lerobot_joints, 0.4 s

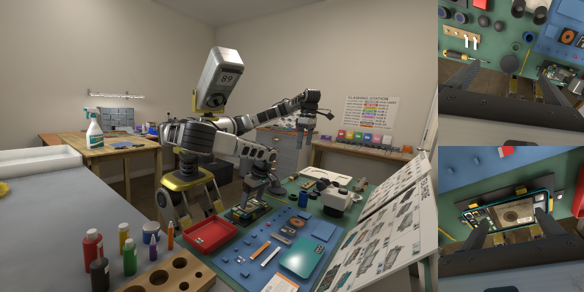R joints 100 25 -107 109 -74 76 -96, 343 -56 50, -19 2 -98, -9 -100 0, 87. L joints 124 49 -100 99 -66 102 -129, 419 228 257, 0 0 -100, 0 -100 0, 110. Torso joints 337. Base. Camera 707 -707 430, -63 75 -22, 76 65 6
{"right_j1.pos": 99.8, "right_j2.pos": 25.5, "right_j3.pos": -107.1, "right_j4.pos": 109.1, "right_j5.pos": -74.1, "right_j6.pos": 75.8, "right_j7.pos": -95.8, "right_grip.pos": 79, "left_j1.pos": 123.7, "left_j2.pos": 48.9, "left_j3.pos": -100.4, "left_j4.pos": 99.0, "left_j5.pos": -65.8, "left_j6.pos": 101.6, "left_j7.pos": -129.3, "left_grip.pos": 100, "t1.pos": 336.7, "forward.pos": 0.0, "left.pos": 0.0, "turn_left.pos": 0.0}

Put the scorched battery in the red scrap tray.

{"right_j1.pos": 98.6, "right_j2.pos": 25.3, "right_j3.pos": -107.2, "right_j4.pos": 107.7, "right_j5.pos": -73.4, "right_j6.pos": 75.8, "right_j7.pos": -96.8, "right_grip.pos": 79, "left_j1.pos": 123.7, "left_j2.pos": 48.8, "left_j3.pos": -100.4, "left_j4.pos": 99.0, "left_j5.pos": -65.8, "left_j6.pos": 101.6, "left_j7.pos": -129.3, "left_grip.pos": 100, "t1.pos": 336.7, "forward.pos": 0.0, "left.pos": 0.0, "turn_left.pos": 0.0}
